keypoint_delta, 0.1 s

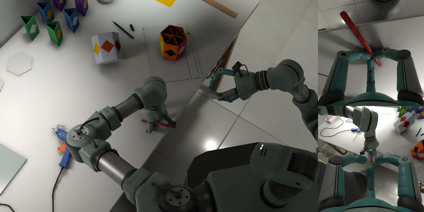R 219 1125 620, -86 51 3, 35 54 77, 22, tips 0 -19 132, 16 9 133, -16 9 133. L 38 1375 624, 0 100 0, -20 0 -98, 5, tips 0 15 133, 7 -5 133, -6 -4 133. Camera 1375, 4 89 45, 100 -5 0

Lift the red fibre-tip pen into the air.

R475503509507516499522529493t500500500i500500500m500500500 L499494500502500505500500495t500495497i495504496m505504496
